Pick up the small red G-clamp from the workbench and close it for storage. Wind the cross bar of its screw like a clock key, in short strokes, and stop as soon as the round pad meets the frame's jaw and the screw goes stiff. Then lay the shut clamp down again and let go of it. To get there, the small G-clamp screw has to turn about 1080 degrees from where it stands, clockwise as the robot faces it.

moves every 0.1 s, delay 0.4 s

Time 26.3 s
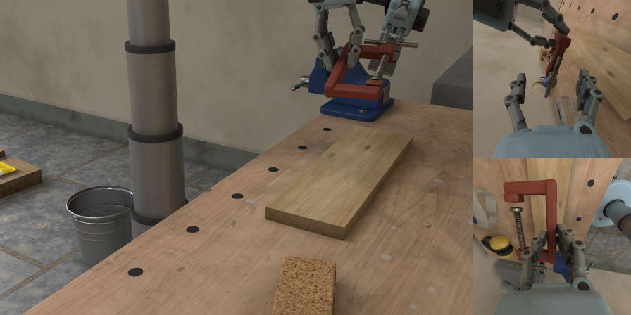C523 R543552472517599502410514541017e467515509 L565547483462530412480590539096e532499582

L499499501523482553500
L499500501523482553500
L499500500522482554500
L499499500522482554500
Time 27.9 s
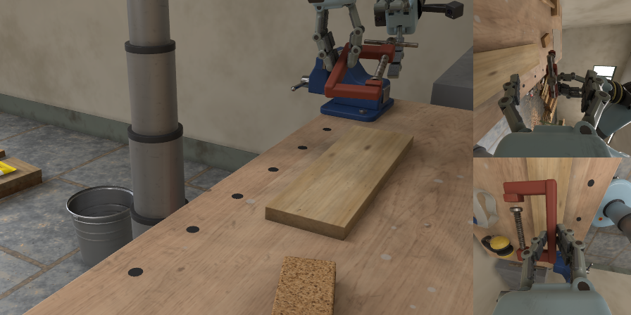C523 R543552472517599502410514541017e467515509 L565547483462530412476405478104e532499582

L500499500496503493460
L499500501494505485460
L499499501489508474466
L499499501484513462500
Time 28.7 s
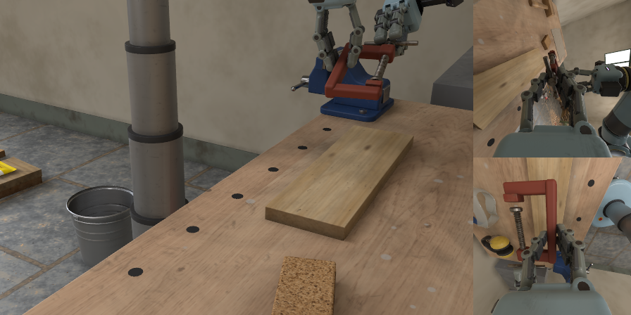C523 R543552472517599502410515541017e467516509 L565547483462530412449414493018e532499582

L498499501477518446500
L498499500477518446500
L499500500477518446500
L499500500477518446500
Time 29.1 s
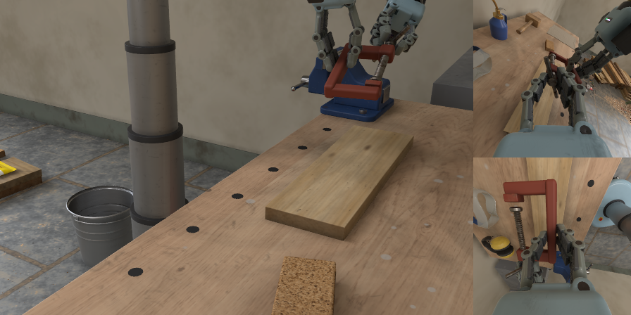C523 R543552472517599502410515541017e467516509 L565547482462529412409472530017e532498582

L500500501478518446500
L500499501478518446500
L499499500478518447500
L499500500481515455500
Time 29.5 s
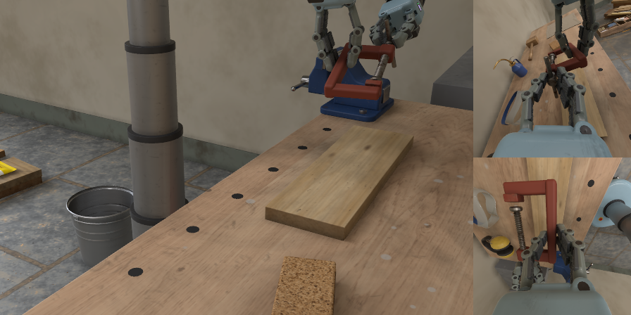C523 R543552472517599502410515541017e467516509 L564547482462529412437562547017e532499582

L499500500486511466500
L500499500492506481500
hold
hold
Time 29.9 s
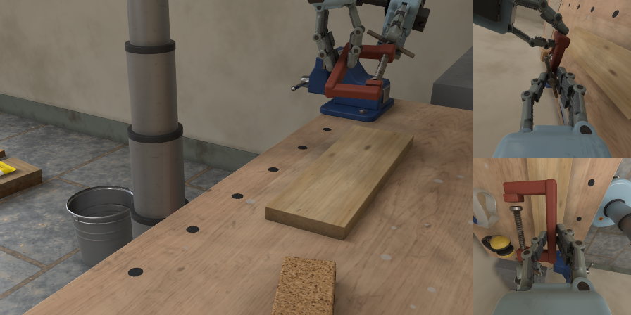C523 R543552472517598503410515541017e467516509 L564547482462529412502595531017e532498581

hold
L500499501502499503540
L500499501503497507540
R499498500499500500500 L500499500507494515540
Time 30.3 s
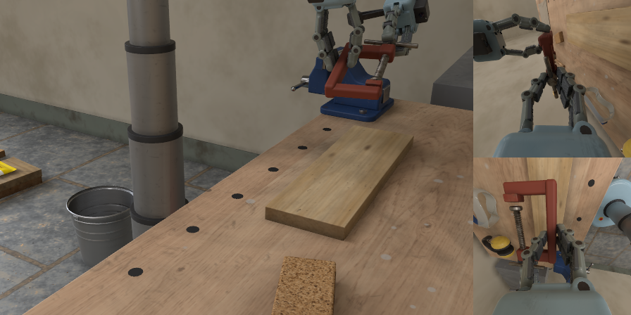C523 R543552472517598502410515541017e467516509 L564547482462529412534593516017e533498581

L499500500511492524540
L499500500515489535540
L499499501518485544540
L499499501521483550540
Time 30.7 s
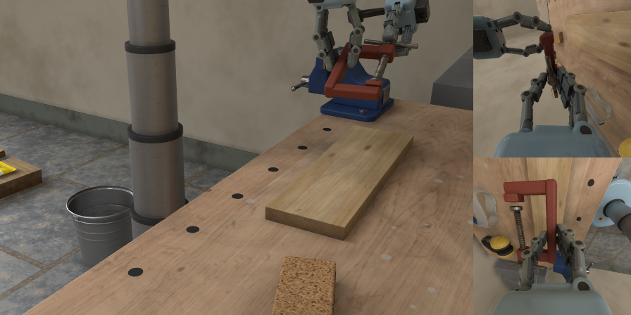C523 R543552472517599503410514541017e467515509 L565547482462529412529594519024e532498581

L498500501522483552527
L499499500523482553500
R500497501500500499500 L500499500523482554500
L500499501523482554500
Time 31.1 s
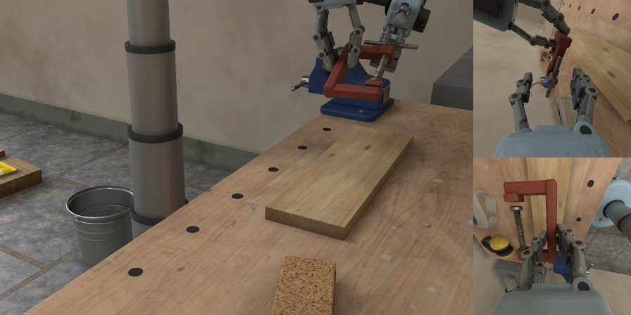C523 R543552472516599502410514541017e467515509 L565547482462530412470586542085e532498581

L500499501523482553500
R499498500 L499500501523482553500
R499498500 L499499500523482553500
L499499500523482553500
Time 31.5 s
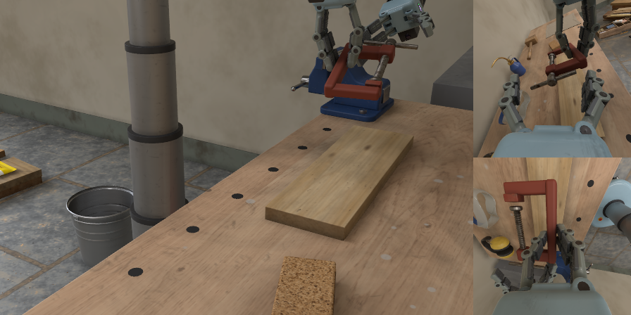C523 R543552472517599502410514541017e467515509 L564547482462529412413521545104e533498581

L499499501522483552500
L499500501520484548500
L500499501517486541500
L500499500511492525500
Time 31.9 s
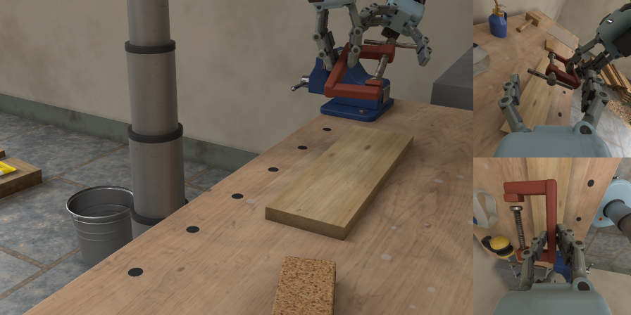C523 R543552472517599502410514541017e467515509 L564547482462530412416450520104e532498581

hold
hold
hold
L499499501499500498460
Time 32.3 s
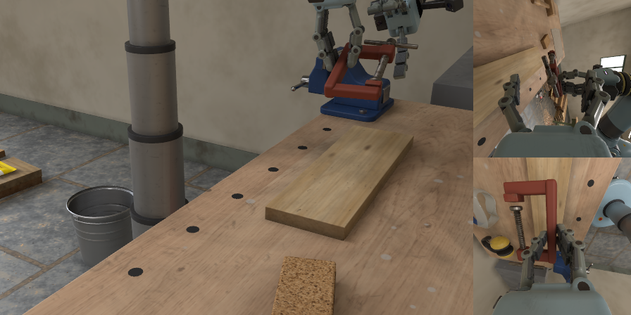C523 R543552472517599502410514541017e467515509 L564547482462529412473406480104e533497581

L499499501499501496460
L499500501498501495460
L499499500498501495460
L499499501498502495460
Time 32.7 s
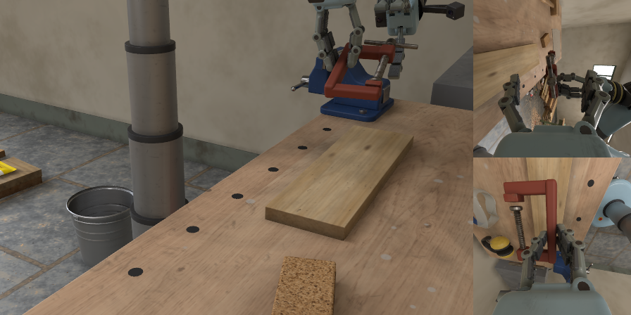C523 R543552472517599502410514541017e467515509 L565547482461529413476405479104e533497581

L499499501497503493460
L499500501493505485460
L500499500488508474463
L500499500483513462500
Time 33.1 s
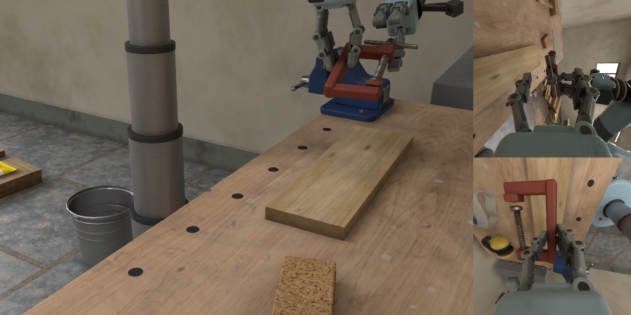C523 R543552472517599502410514541017e467515509 L564547482462530412469407482059e532498581

L499499500480516452500
L499499501478518447500
L498499501477518446500
L498499501477519447500
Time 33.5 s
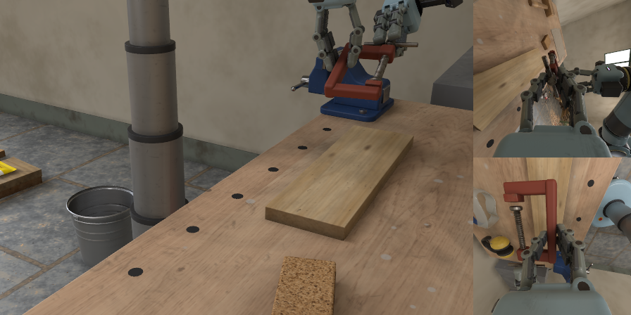C523 R543552472517599502410515541017e467516509 L565548482462529412449414493017e532498581

L498499501477519447500
L499499501477519446500
L499499501477519446500
L499499501477518446500
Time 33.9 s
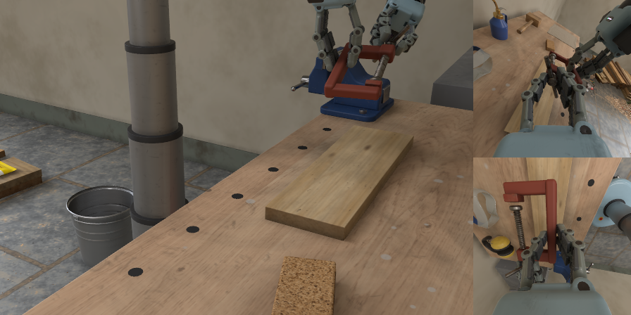C523 R543552472517599502410515541017e467516509 L565547482463530412407483534017e532498581

L499499500477518446500
L499500500478518446500
L499499500479518448500
L499500501482515455500
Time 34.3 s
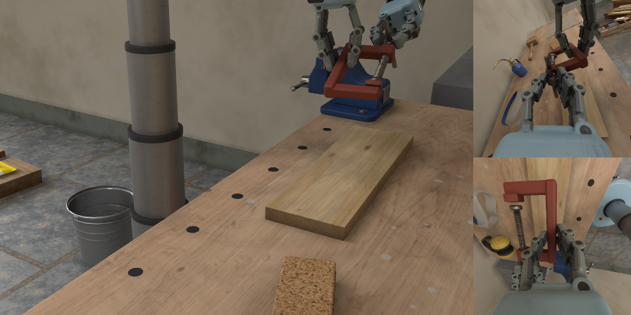C523 R543552472517599503410515541017e467516509 L564547482462529412437562547017e532498581

L499499500486511466500
L499500500492506481500
hold
hold
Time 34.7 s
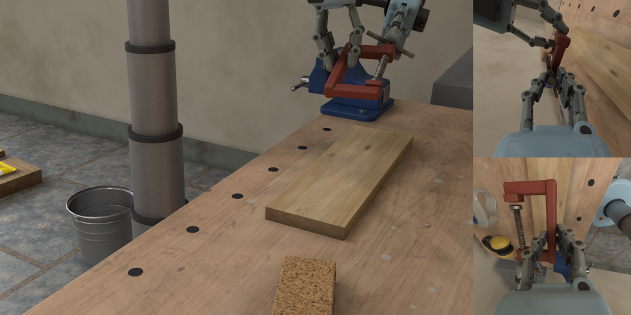C523 R543552472517598503410515541017e467516509 L564548482462529412502595531017e533498581

L500499501500500499500
hold
hold
L500500500502499503540
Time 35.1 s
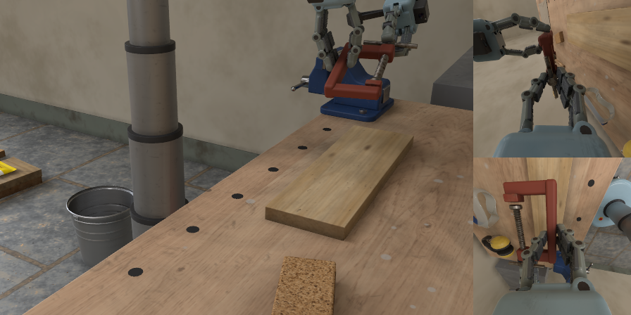C523 R543552472517598503410515541017e466516509 L564548482462529412534593516017e533497581

L500500500504498507540
L500499500507495515540
L499499501510492524540
L499500501515488535540
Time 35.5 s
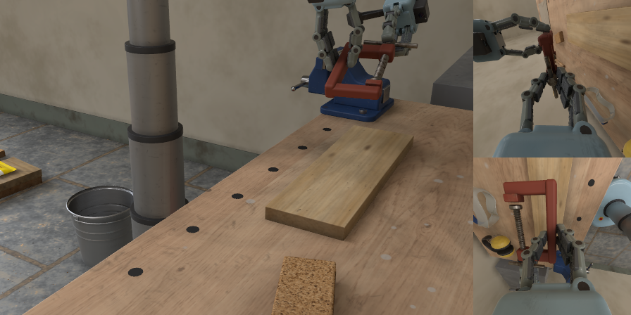C523 R543552472517598503410515541017e467516509 L564547482462529412534593516017e533497581

L499499501519485544540
L499499500521483550534
L499499500522483552500
L500499501523482553500
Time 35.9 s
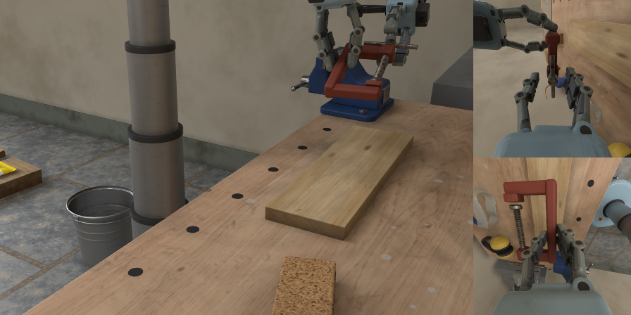C523 R543552472517599502410514541017e467515509 L564548482462529412506595529063e533497581

L500499501523482553500
L499500501523482554500
L499499500523482554500
L499500501523482553500
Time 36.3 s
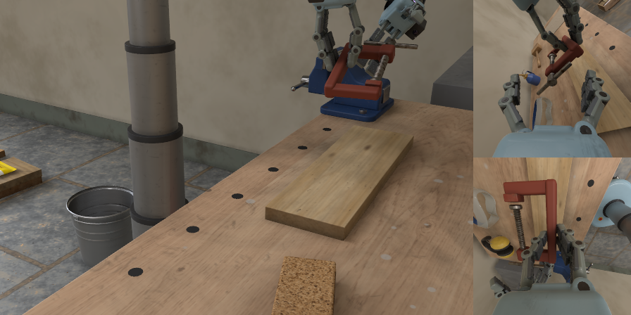C523 R543552472517599502410514541017e467515509 L564547482462529412436560548104e533497581

L499499501523482553500
L499499501522482553500
L500499500522482552500
L500500500521484548500
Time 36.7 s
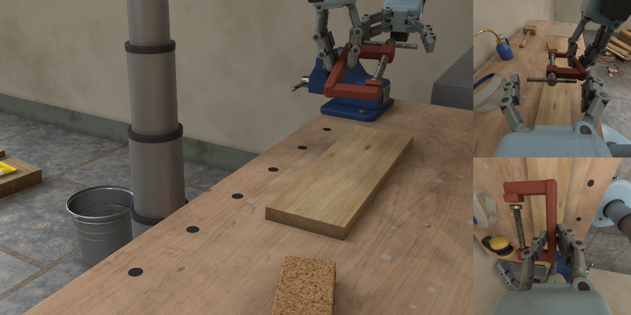C523 R543552472517599502410514541017e467515509 L564548482462529412408489537104e533497581

L500499500518487541500
L499499501510492525500
hold
hold
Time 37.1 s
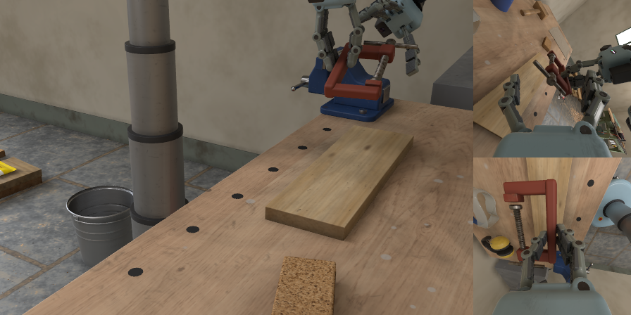C523 R543552472517599502410514541017e467515509 L564548482462529412440420499104e532498581

L500499500500500499500
hold
L499499500500500499460
L499499501499501498460
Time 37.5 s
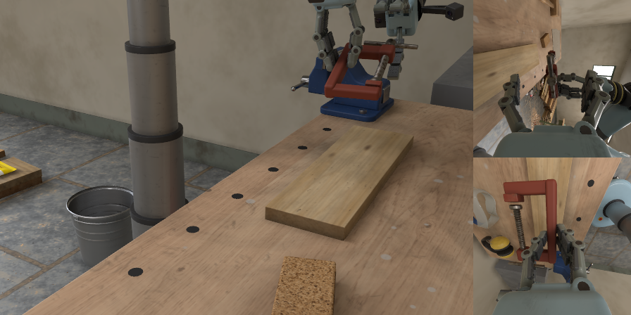C523 R543552472517599502410514541017e467515509 L564548482462529412477405479104e533497581

L499499501499501497460
L500499501498501496460
L499500501498502496460
L499499501498502495460
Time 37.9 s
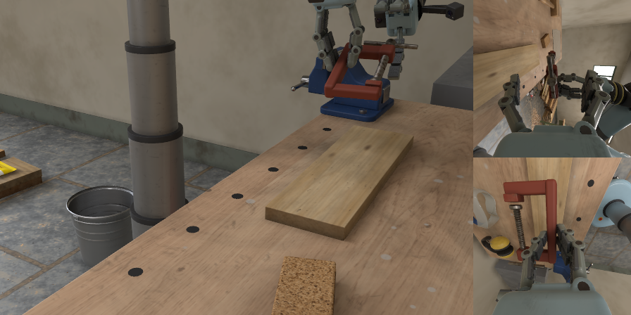C523 R543552472517599502410514541017e467515509 L564548482462529412476405479104e533497581

L499499500497502492460
L499500500493505484460
L500499500489509474471
L500499501484513462500
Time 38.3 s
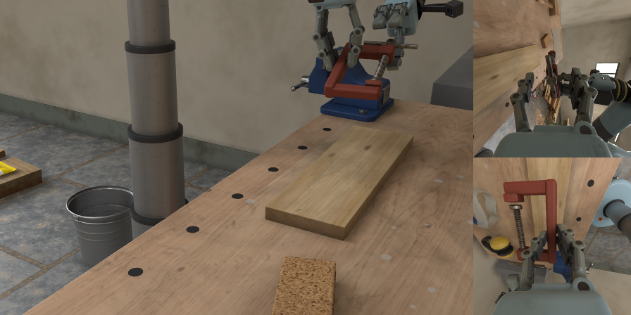C523 R543552472517599502410514541017e467515509 L564548482462529412471406481059e533497581

L499499501479516452500
L499499501477518448500
L499499501477518447500
L499499501477518446500
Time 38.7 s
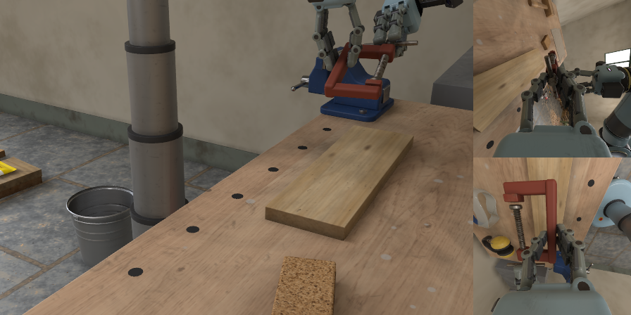C523 R543552472517598502410515541017e467516509 L564548482462530413443418497017e533497581

L499499501477518446500
L499499501477519446500
L499499501477519446500
L499499501477518446500
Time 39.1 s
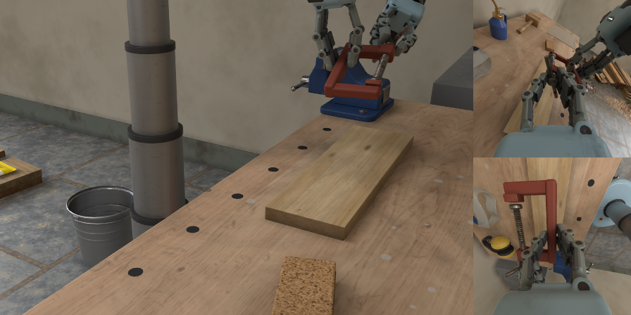C523 R543552472517599502410515541017e467516509 L564548482462529412408483534017e532498581

L499499501477518446500
L499499501477518446500
L499499500478518448500
L499499500482515456500
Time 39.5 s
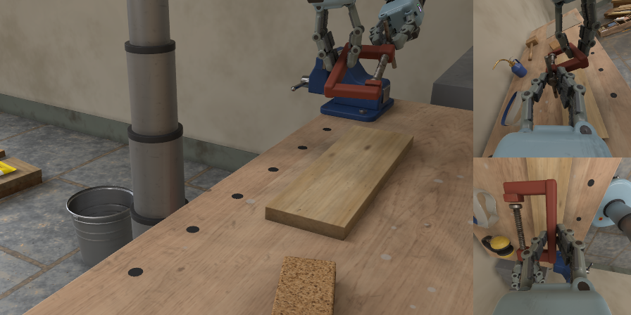C523 R543552472517598503410515541017e467516509 L564548481462529412438562548017e533497581

L499499501486511466500
L499500501492506481500
L499500501497503493500
hold
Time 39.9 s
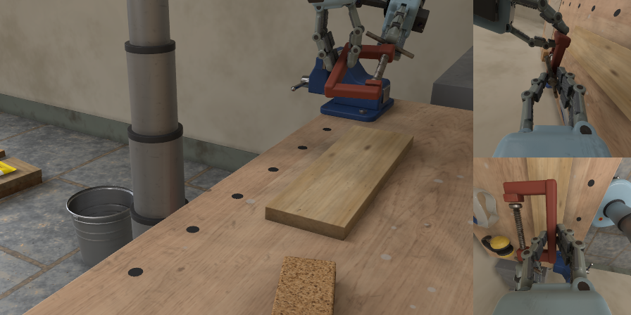C523 R543552472517598502410515541017e467516509 L564548481462529412511596527017e533496580

hold
L500499501502499503540
L499499501504497507540
L499499501507494516540
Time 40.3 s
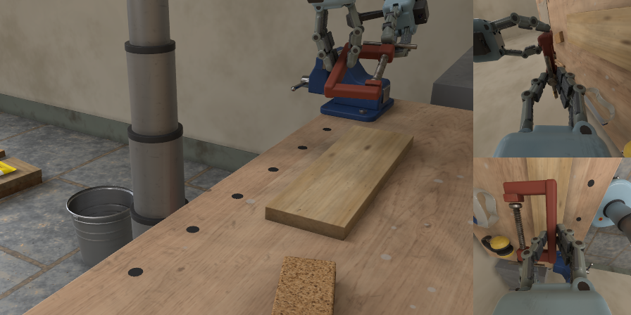C523 R543552472517598502410515541017e467516509 L564548481462529412534593516017e533496580

L499499500510492525540
L500499500515489535540
L500499501519486544540
L500499501522483550540
